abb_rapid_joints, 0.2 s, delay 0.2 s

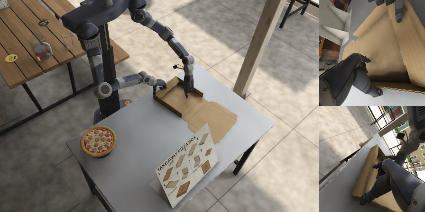R joints 26 52 -104 88 43 -37 -13, 421 68 899, 29 0 -96, 10 99 3, 75, tips 17 -15 122, 15 105 124, 6 44 74, -10 40 67, -22 39 60. L joints 52 46 -81 68 62 -51 -62, 556 234 871, 21 23 -95, -42 90 13, 66, tips 16 7 123, 15 -104 124, 6 -44 74, -10 -40 66, -21 -39 60. Torso joints 710. Base. Camera 1205 -976 2389, -37 49 -79, 77 64 4
T_ROB_R: MoveAbsJ [25.7,52.0,-104.2,88.3,43.1,-36.7,-13.0], vmax, fine, tool0;
T_ROB_R: g_MoveTo 74.6;
T_ROB_R: Set_thumb [16.6,-15.3,122.0];
T_ROB_R: Set_index [14.8,104.6,123.9];
T_ROB_R: Set_middle [5.8,44.0,74.5];
T_ROB_R: Set_ring [-10.4,40.4,67.0];
T_ROB_R: Set_little [-21.6,39.1,60.0];
T_ROB_L: MoveAbsJ [51.9,45.8,-80.9,68.1,62.4,-51.3,-62.3], vmax, fine, tool0;
T_ROB_L: g_MoveTo 65.7;
T_ROB_L: Set_thumb [16.0,6.7,123.0];
T_ROB_L: Set_index [15.4,-104.5,124.0];
T_ROB_L: Set_middle [6.3,-43.5,74.1];
T_ROB_L: Set_ring [-9.6,-39.9,66.0];
T_ROB_L: Set_little [-21.2,-39.0,59.8];
Set_torso [709.8];
Set_base [0.0,0.0,0.0];

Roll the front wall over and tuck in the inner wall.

T_ROB_R: MoveAbsJ [24.2,52.2,-104.4,87.1,43.9,-37.1,-13.4], vmax, fine, tool0;
T_ROB_R: g_MoveTo 54.8;
T_ROB_R: Set_thumb [13.5,9.9,127.0];
T_ROB_R: Set_index [20.3,90.1,128.6];
T_ROB_R: Set_middle [5.8,44.0,74.4];
T_ROB_R: Set_ring [-10.5,40.5,67.4];
T_ROB_R: Set_little [-21.3,39.1,60.0];
T_ROB_L: MoveAbsJ [50.8,46.1,-81.4,66.9,62.1,-52.0,-62.1], vmax, fine, tool0;
T_ROB_L: g_MoveTo 65.5;
T_ROB_L: Set_thumb [17.2,7.3,123.1];
T_ROB_L: Set_index [23.2,-107.8,123.0];
T_ROB_L: Set_middle [6.3,-43.5,74.2];
T_ROB_L: Set_ring [-9.7,-39.7,66.3];
T_ROB_L: Set_little [-21.0,-39.1,59.9];
Set_torso [708.8];
